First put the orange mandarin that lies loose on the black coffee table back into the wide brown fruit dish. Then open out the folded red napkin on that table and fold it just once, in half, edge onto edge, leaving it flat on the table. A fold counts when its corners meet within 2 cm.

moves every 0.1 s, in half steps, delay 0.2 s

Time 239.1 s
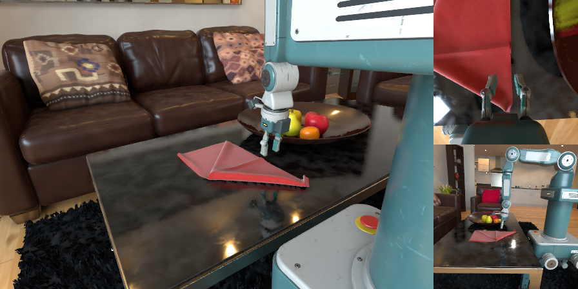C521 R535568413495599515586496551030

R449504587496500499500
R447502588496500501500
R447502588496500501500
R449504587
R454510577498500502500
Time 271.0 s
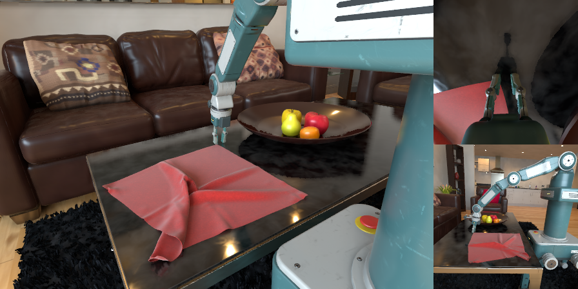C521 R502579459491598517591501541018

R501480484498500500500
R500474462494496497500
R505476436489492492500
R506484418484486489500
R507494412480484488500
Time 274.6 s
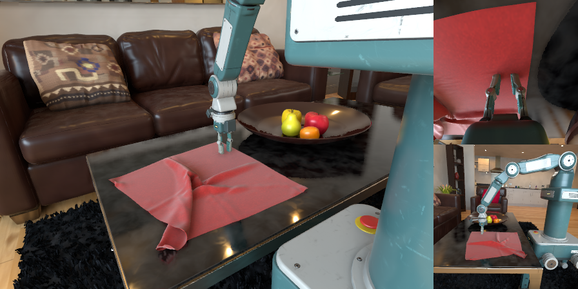C521 R507579441500600500586500552018

R510506522
R506506511
hold
hold
R499488496
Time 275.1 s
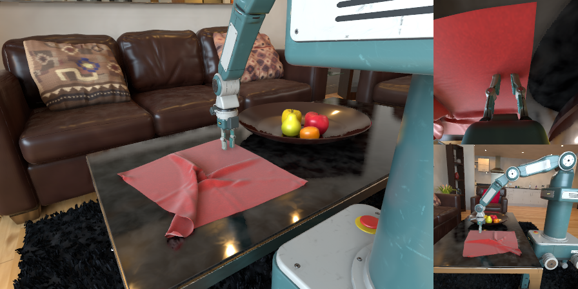C521 R509579446500600500586500552018

R495470491
R491450484
R486442473500504500500
R476454461500516500500
R470478450498530500500
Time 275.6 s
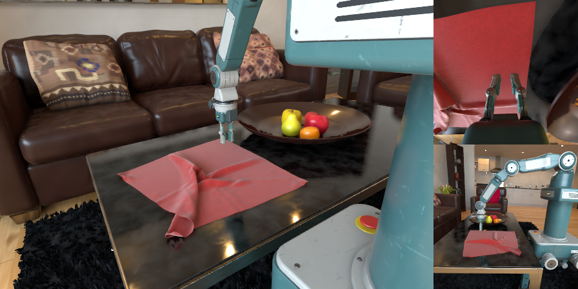C521 R507569443500600501586500551018

R466492439498536500500
R464498437500538500500
R462502435500538500500
R462502435500536500500
R464502435500536500500
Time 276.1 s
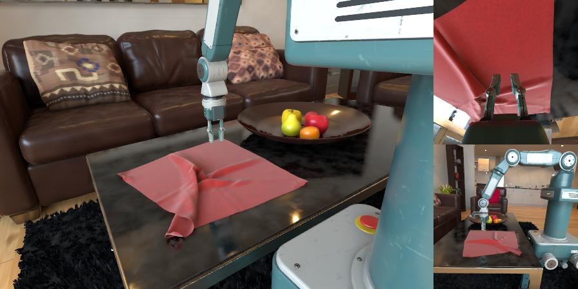C521 R497566427500600500598500520018

R462500435500536500500
R462502435500538500500
R464502435500538502500
R464502435500536502500
R462500435500536500500
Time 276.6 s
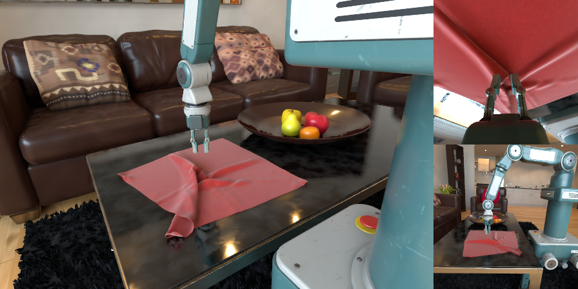C521 R487566408500600500599500485018

R462502435500538500500
R464502437500538500500
R464500435498538500500
R462500435500538502500
R464502437500536502500
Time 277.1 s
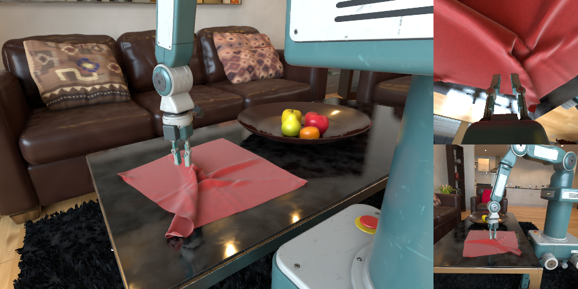C521 R477566392501600500589499455018

R466508439500534500500
R470522448500526500500
R476538459500516502500
R486542473500508502500
R492536485
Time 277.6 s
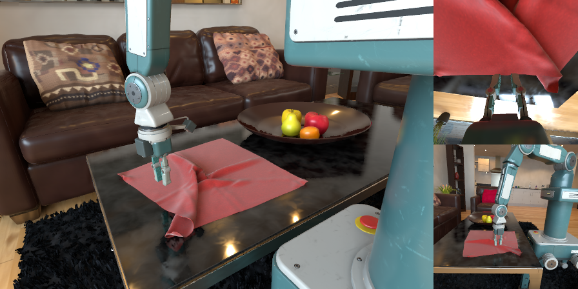C521 R467570375500600500571500430018

R497520493
hold
hold
hold
R500504500
R498508500
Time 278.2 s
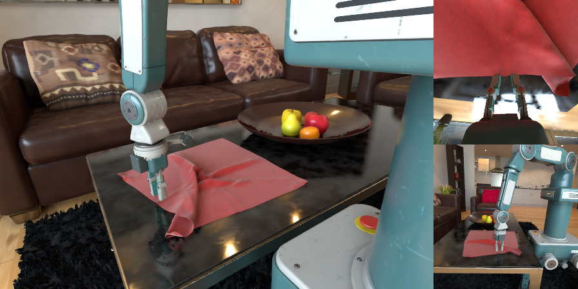C521 R466575373500600500570500429018

R498510500
R496512499
R496512499
R500508498
R502506500
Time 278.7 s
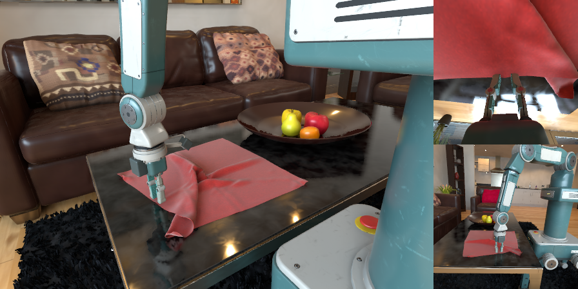C521 R465577373500600500571500429018

hold
R500504500
R500506500
R500506500
R500506500
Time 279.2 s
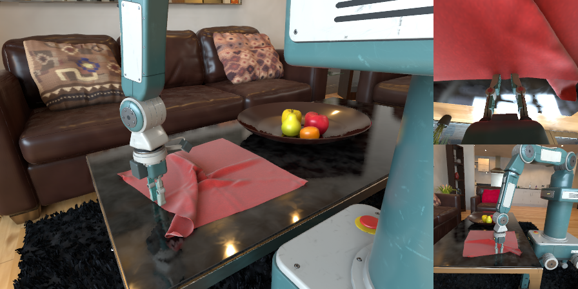C521 R465579373500600500571500429018

R502502500
hold
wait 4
R500502500500500500491
R500502500500500500491
R500502498500500500492
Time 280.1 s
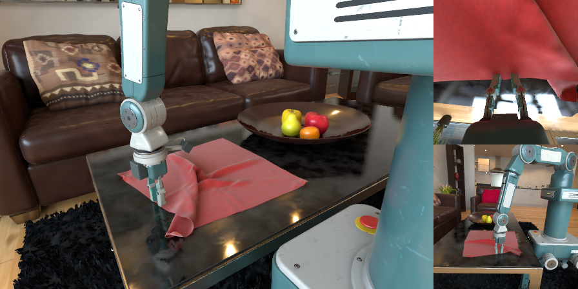C521 R465579373500600500570500429018

hold
hold
hold
hold
R502502500500500500495
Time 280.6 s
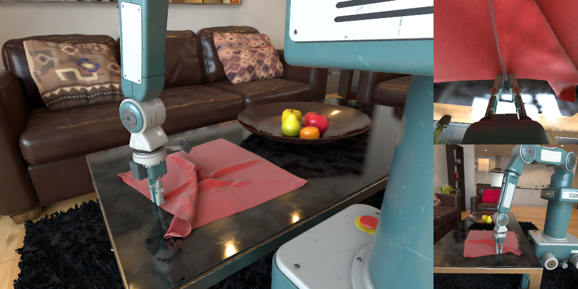C521 R465579373500600500570500429007

hold
hold
hold
hold
R499488504500502500500
R497472508500504500500
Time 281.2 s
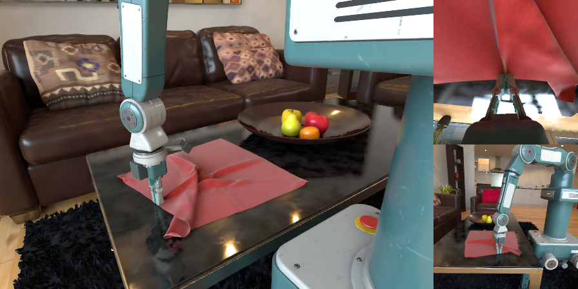C521 R465579373500600500570500429002

R494450513500506500500
R493434515500508500500
R488418520500510500500
R484416522500512500500
R460444518500518500500
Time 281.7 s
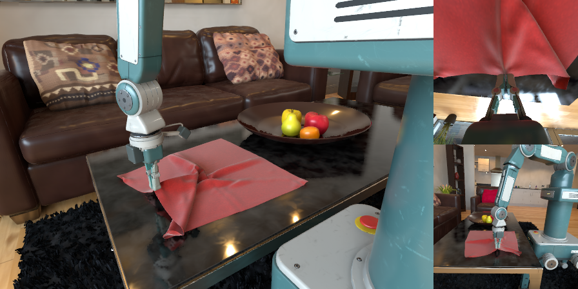C521 R464566376500600500566500425002

R439484512500522500500
R437520503500518500500
R446542497500512500500
R461554493500508502500
R471556491
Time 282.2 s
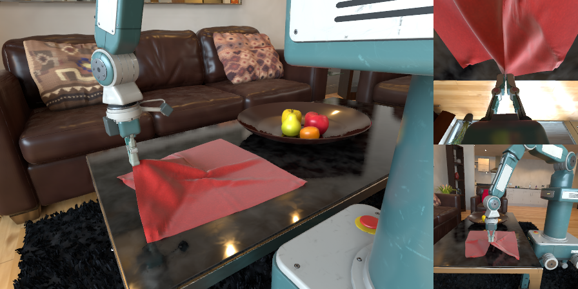C521 R450559379501600500554499416002

R477556490
R482554489
R487546492
R491532494
R494516497
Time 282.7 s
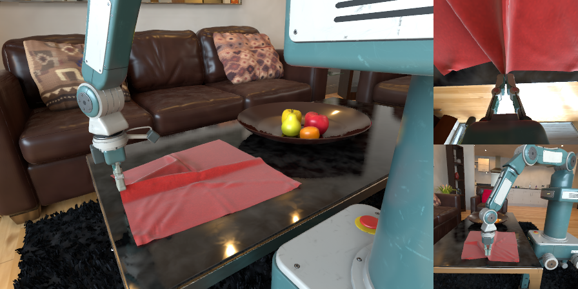C521 R444573377500600500552499414002

R498506498
hold
hold
hold
R500500500500500500516
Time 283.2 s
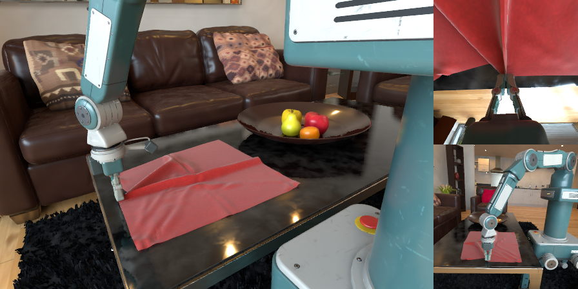C521 R442577376500600500552500414002

hold
hold
hold
hold
hold
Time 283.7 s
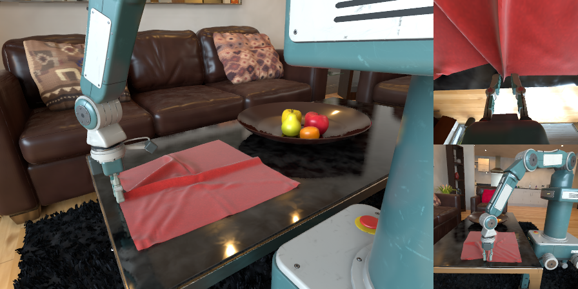C521 R442577376500600500552500414018

R502488500
R501476504500500500482
R502474525
R505482543
R505496554
R503508551
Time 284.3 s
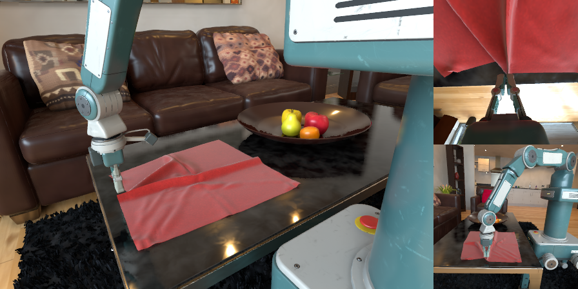C521 R443572381500600500552500414000

R502518539
R500522524502500500500
R502516511
hold
hold
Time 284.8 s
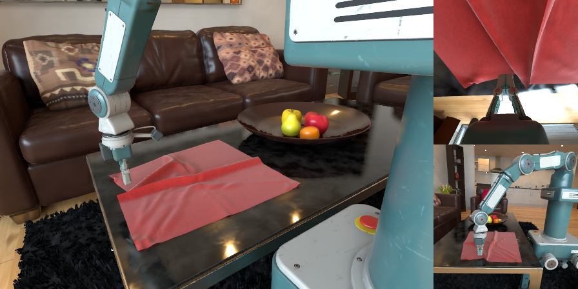C521 R443576390500600500552500415000

hold
R500504500
R498506500
R498508500
R500510498
R500510498
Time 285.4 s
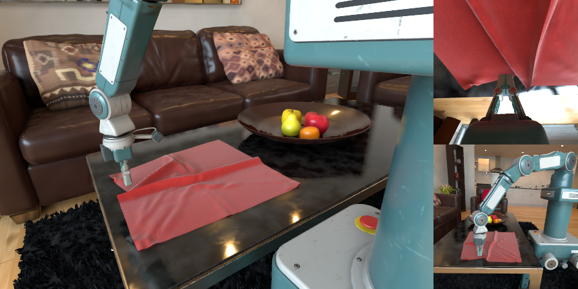C521 R443576390500600500552500414000

R500508500
hold
R500504500
R500506502
R500506500
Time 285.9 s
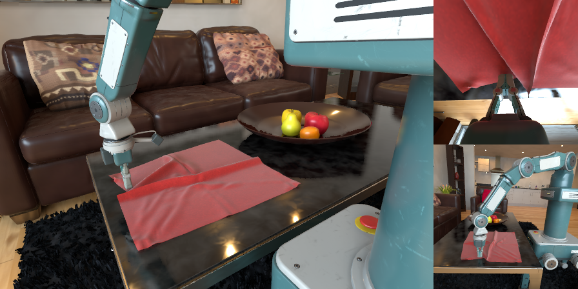C521 R443578390500600500552500414000

R500506500
R500506500
R502506500
R502502500
hold
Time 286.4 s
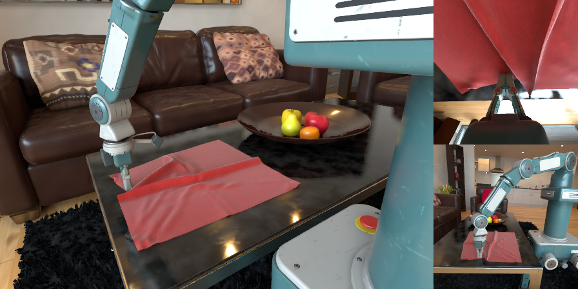C521 R443579390500600500552500414000

R500502500
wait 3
R497502504500502502500
R488504508501506504500
R480504511503510505500
R473504514505514507500
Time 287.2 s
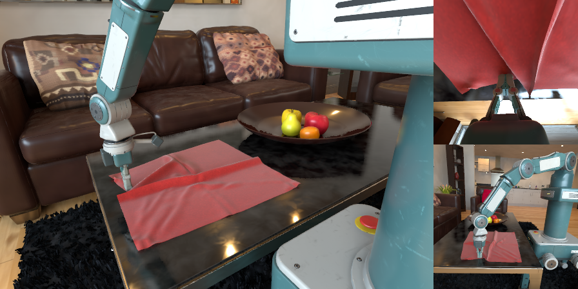C521 R443579390500600500551500414000

R469504517505516509500
R469504517505516509500
R471504515505514509500
R473504514505512509500
R480504511503510507500
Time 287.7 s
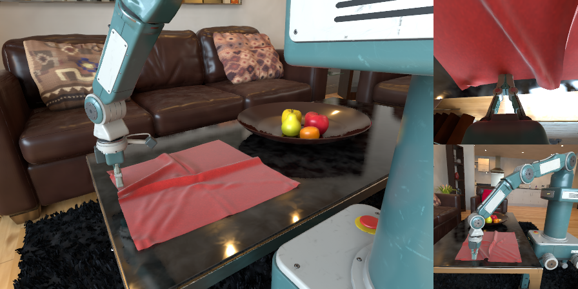C521 R435579394493600504539507408000

hold
hold
hold
R500492498
R503480492500498500520
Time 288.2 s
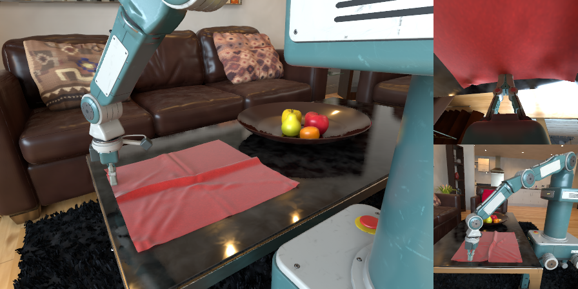C521 R432579396490599506533509406000

R507466481500496500500
R518458468498494498500
R526468452495486491500
R533488439494478487500
R535502435494476487500
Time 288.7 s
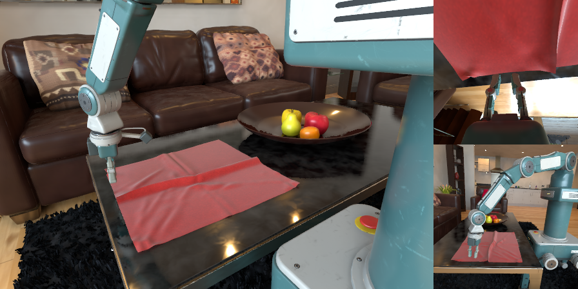C521 R434572392490599506536509407020

R530508440494480489500
R523512457495488493500
R514514476
R508510489
hold
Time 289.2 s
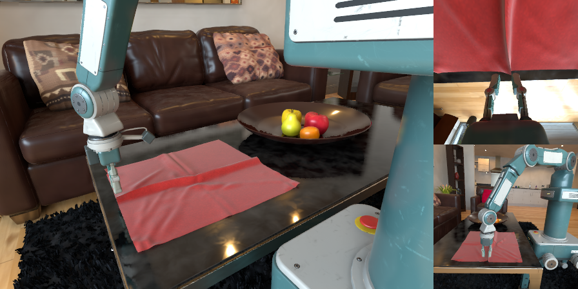C521 R442572376500600500552500415020

hold
hold
R500510500
R502518498
R502522498
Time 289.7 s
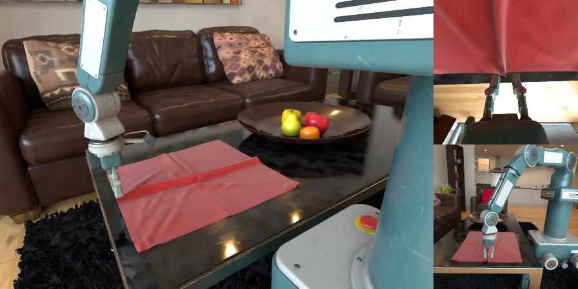C521 R442573375500600500552500415020

R502520498
R502512498
hold
hold
R500502500500500500480
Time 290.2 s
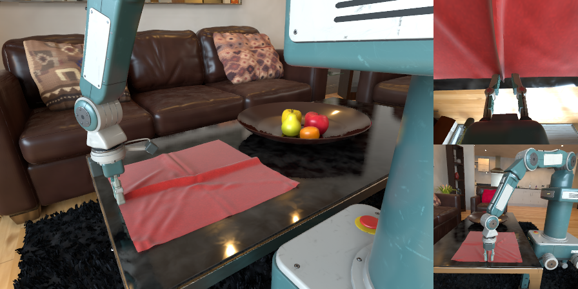C521 R443577374500600500552500415020

hold
hold
hold
hold
hold
hold
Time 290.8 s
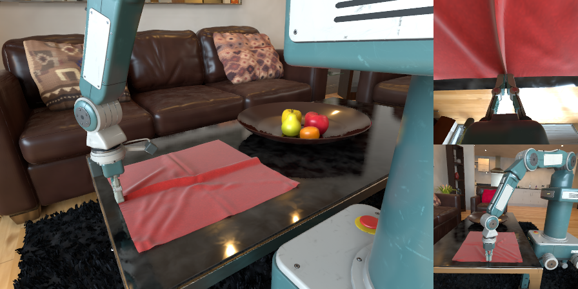C521 R443578374500600500552500415002

hold
R508484503
R515466509
R522444514
R528430515
R533422518
R539424523500500500500
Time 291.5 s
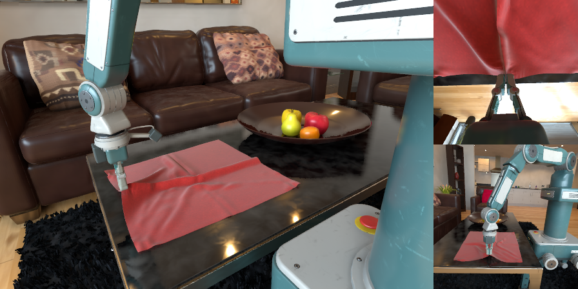C521 R446568377500600500552500415002

R546428526
R550432529
R554438531
R559444534
R565452537
